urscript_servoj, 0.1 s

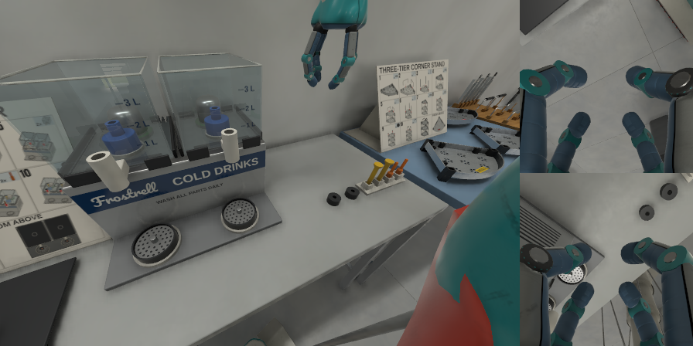R joints 69 93 -70 123 97 -79 -115, 362 -387 1028, 1 1 -100, -94 33 0, 36, tips 0 -25 123, 25 0 123, 0 24 123, -24 0 123. L joints 93 105 -122 135 -99 57 -45, 272 428 943, 1 0 -100, 0 -100 0, 45, tips 0 30 123, 29 0 123, 0 -29 123, -29 0 123. Torso joints 501. Base. Head -38 40. Camera 143 -53 1104, 60 -47 -64, -62 -79 0
servoj([1.2052, 1.6276, -1.2260, 2.1511, 1.6932, -1.3770, -2.0098]) # right
rq_move(182) # right
set_thumb([0.000, -0.025, 0.123]) # right
set_index([0.025, 0.000, 0.123]) # right
set_middle([0.000, 0.024, 0.123]) # right
set_ring([-0.024, 0.000, 0.123]) # right
servoj([1.6293, 1.8346, -2.1262, 2.3544, -1.7288, 0.9887, -0.7778]) # left
rq_move(164) # left
set_thumb([0.000, 0.030, 0.123]) # left
set_index([0.029, 0.000, 0.123]) # left
set_middle([0.000, -0.029, 0.123]) # left
set_ring([-0.029, 0.000, 0.123]) # left
set_torso([0.501])
set_base([0.000, 0.000, 0.0000])
set_head([-0.6646, 0.6968])

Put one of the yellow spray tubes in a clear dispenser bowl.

servoj([1.0926, 1.7334, -1.2707, 2.1972, 1.6336, -1.2573, -1.9281]) # right
rq_move(183) # right
set_index([0.024, 0.000, 0.123]) # right
set_ring([-0.025, 0.000, 0.123]) # right
servoj([1.6290, 1.8345, -2.1263, 2.3544, -1.7297, 0.9883, -0.7774]) # left
rq_move(162) # left
set_index([0.030, 0.000, 0.123]) # left
set_middle([0.000, -0.030, 0.123]) # left
set_ring([-0.030, 0.000, 0.123]) # left
set_base([0.000, 0.000, 0.0001])
